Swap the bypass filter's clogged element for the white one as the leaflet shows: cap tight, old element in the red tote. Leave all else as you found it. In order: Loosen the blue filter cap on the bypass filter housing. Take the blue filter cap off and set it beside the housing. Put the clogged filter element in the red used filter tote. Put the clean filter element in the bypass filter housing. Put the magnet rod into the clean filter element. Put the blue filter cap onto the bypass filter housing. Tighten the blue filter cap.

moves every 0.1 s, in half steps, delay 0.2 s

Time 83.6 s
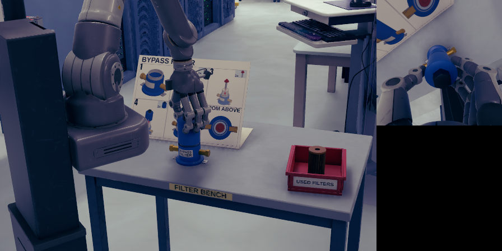C522 R492664657503600495538494408064t500459675i530535678m500546678r470534677e455515615

R503502507501550498500
R503502507500528500500t500518496i500492498m500484497r500494499
R501502506500514500500t500502500i500499500m500498500r500499500
R502502504501508498500t500498500i500501500m500501500r500501500
R502502504501506498500t500497500i500502500m500502500r500502500
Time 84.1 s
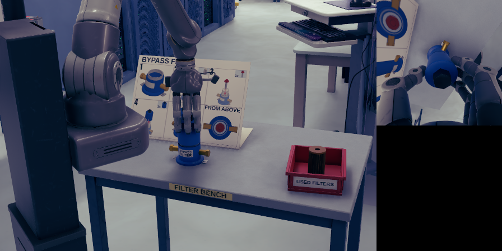C522 R493664657501600494496494400065t500459675i530536678m500547678r470534677e453516617

R501502503500494500500t500496500i500503500m500502500r500503500
R501502503502470501500t500493500i500510500m500505500r500510500
R499500502502442501500t500491500i500514500m500509500r500516500
R496498499502412501500m500509500r500516500e528490476
R495498497502394501500i500505500m500502500r500508500
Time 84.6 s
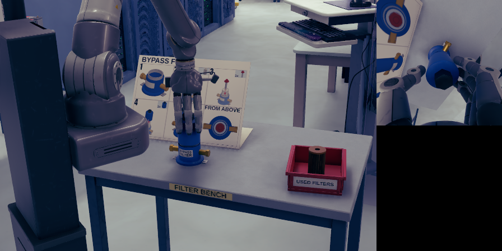C522 R493664658502600495517494402079t500452675i530546678m500554678r470545678e454515616

R498500496502388501500m500496499r500501500
R495500497501388503500i500499500m500493499r500498500
R497500498501388503500m500494500
R499498494501388503500r500498500
R499498494499390502500
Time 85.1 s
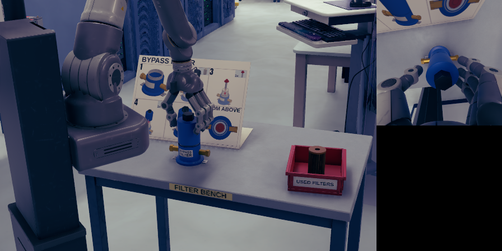C522 R492664658504600499595496468081t500448675i530551678m500553678r470552678e463513609

R501500496499390502500
R501500496499388502500
R502500497499390502500
R502500497500392500500
R504500498500392500500
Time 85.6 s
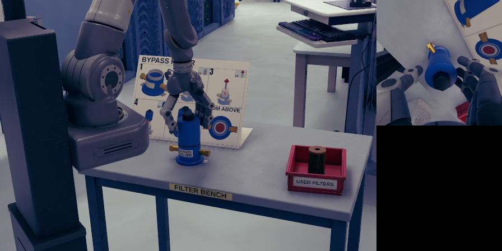C522 R492664656502600502573497568080t500448675i530551678m500551678r470551678e472513602

R504500498500394500500
R506500499499394502500
R504502498499394502500
R504502501500394500500e547516476
R503500502500394500500
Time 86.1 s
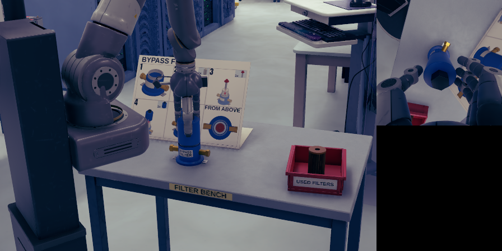C522 R493664656499600503478497597080t500448675i530551678m500551678r470551678e483515596

R505498503500394500500
R503500502500394500500
R501502503500396500500
R501502503500406500500
R502500504500420500500t500504500i500497500m500497500r500497500
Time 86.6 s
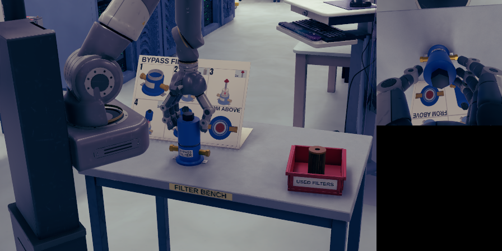C522 R493664657497600501405497531080t500448675i530551678m500551678r470551678e494520591

R501498503500444500500t500512500i500488500m500488500r500488500
R500500500500470500500i500488500m500488500r500488500
R500500500500486500500t500512500i500488500m500499500r500488500
Rt500505500i500500499m500497500r500499500
Rt500516497i500496499m500489498r500496499
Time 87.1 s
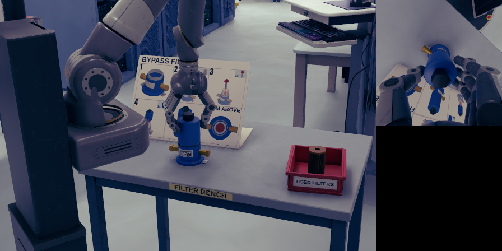C522 R493664657497600500401497484067t500456676i530539678m500546679r470539678e498523590

Rt500527493i500490498m500480497r500491498
R498500499500504500500t500529491i500488497m500479496r500489497
R498500499500520500500t500532490i500484496m500474495r500488497
R497500498500542500500i500484497m500473495r500490498
R498500496500572500500
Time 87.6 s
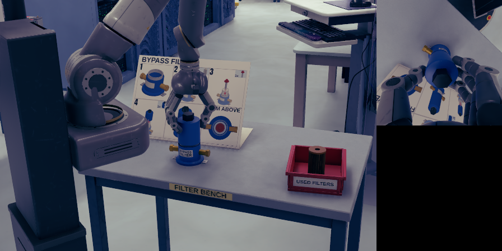C522 R494664657497600500400497491064t500459675i530538677m500547678r470533676e498522590

R498500496500594500500
R496500495500604500500
R495500497500606500500
R495500497500606500500
R494500498500606500500
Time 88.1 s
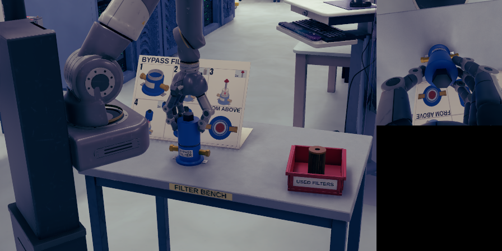C522 R494664656498600502428497570064t500459675i530537677m500547678r470532676e490518593

R493500500500606500500
R493500500500606500500
R492500502500606500500
R493500503500610500500
R493500503500610500500
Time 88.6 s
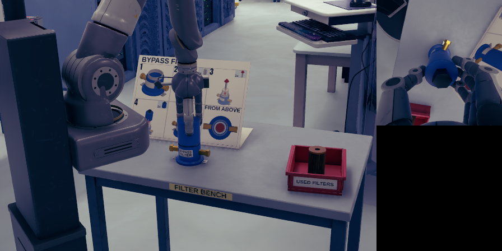C522 R493664655500600503512497599064t500459675i530537677m500547678r470532677e481514597

R494500506500610500500
R494500506500610500500
R496500507500612500500
R497500508500612500500e471500522
R497500508500610500500e474502521
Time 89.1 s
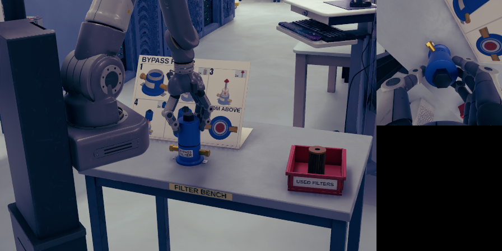C522 R492664655503600501592497538064t500459675i530537677m500547678r470533677e470513604

R500500507500610500500
R500500507500612500500
R502500508501612498500
R503500507501610498500
R504500505500604500500
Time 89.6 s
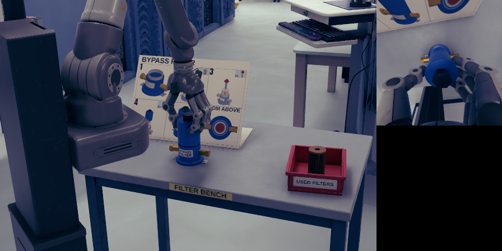C522 R492664656502600498578497437064t500459675i530537677m500547678r470533677e462513610

R505500503500596500500
R503500502500574500500
R502500501500546500500
R502500501500524500500t500516496i500492498m500486498r500495499
R502500501501512498500t500499500i500499500m500499500r500499500
